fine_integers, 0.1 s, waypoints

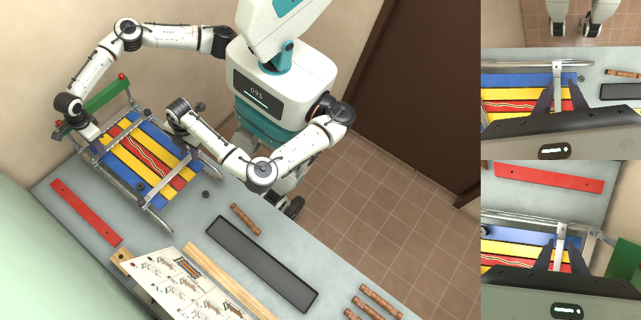R 574 -368 159, 0 0 -100, 4 -100 0, 37. L 372 -104 171, 0 0 -100, -17 98 1, 37. Base. Camera 711 422 1255, -36 -31 -88, -67 74 2
57448,-36814,15936,-31372,-607,-27,3666,37249,-10403,17136,2723,-31261,-78,3683,0,0,0

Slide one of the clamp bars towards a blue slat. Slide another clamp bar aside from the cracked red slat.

57449,-36773,15930,-31386,-675,-28,3666,37062,-11185,16136,811,-31451,-24,3683,-28,-3,-1
